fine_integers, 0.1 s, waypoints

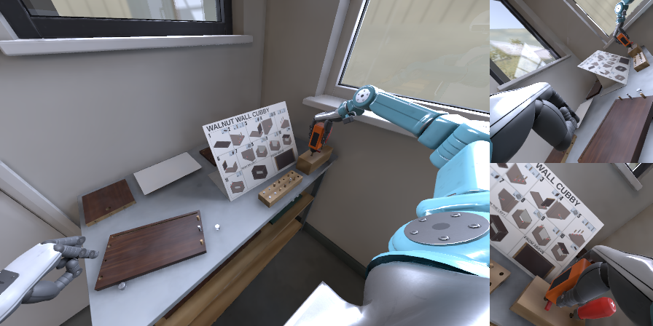R 489 -647 948, 7 2 -100, 100 2 7, 38, tips 11 16 128, 22 69 129, 3 70 132. L 466 131 938, 40 -40 -82, -58 58 -57, 0, tips 21 -44 80, 17 -48 125, 6 -43 74. Base. Head -35 39. Camera 168 -49 1301, 63 -45 -63, -58 -82 0
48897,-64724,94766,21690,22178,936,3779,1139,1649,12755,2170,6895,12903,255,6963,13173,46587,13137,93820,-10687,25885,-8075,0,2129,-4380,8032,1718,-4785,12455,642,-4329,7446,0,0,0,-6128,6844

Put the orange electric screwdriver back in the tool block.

48887,-64715,94756,21856,22055,933,4364,1138,1309,12753,2063,7199,12802,263,7239,13064,46587,13133,93813,-10632,26032,-7930,0,2192,-4447,8089,1711,-4788,12477,621,-4323,7474,0,0,0,-6011,6867
